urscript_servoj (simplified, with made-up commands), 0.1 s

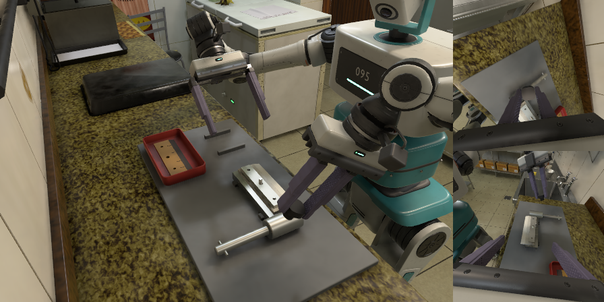R joints 68 33 -37 99 -74 93 -32, 440 -42 137, -8 74 -67, 99 11 0, 128. L joints 141 68 -117 124 -78 72 130, 448 243 123, 45 -21 -87, 85 -20 49, 36. Torso joints 381. Base. Camera 683 609 543, -25 -78 -58, -94 33 -5
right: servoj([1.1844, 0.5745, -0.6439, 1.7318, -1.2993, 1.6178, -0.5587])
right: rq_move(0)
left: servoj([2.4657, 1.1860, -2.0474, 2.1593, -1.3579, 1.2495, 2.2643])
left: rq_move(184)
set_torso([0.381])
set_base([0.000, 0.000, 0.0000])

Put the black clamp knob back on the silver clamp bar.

right: servoj([1.1866, 0.6577, -0.5891, 1.7130, -1.2257, 1.6840, -0.6071])
left: servoj([2.4168, 0.9396, -2.0047, 2.0384, -1.2300, 1.2985, 2.3411])
left: rq_move(254)
